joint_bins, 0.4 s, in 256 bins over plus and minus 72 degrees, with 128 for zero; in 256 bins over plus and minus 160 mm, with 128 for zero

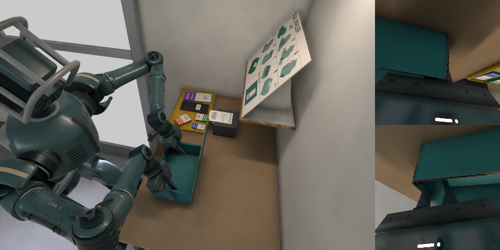R joints 103 20 -110 117 -117 84 -78, 446 -63 843, 52 -14 -84, 5 99 -13, 30. L joints 99 48 -113 127 -126 69 -94, 446 159 820, 50 -3 -87, 6 100 0, 10. Torso joints 282. Base. Camera 565 -460 1637, -11 69 -72, 99 15 0

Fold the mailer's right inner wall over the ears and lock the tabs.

127 136 129 134 123 123 131 36 128 128 128 128 128 128 128 19 128 128 128 128
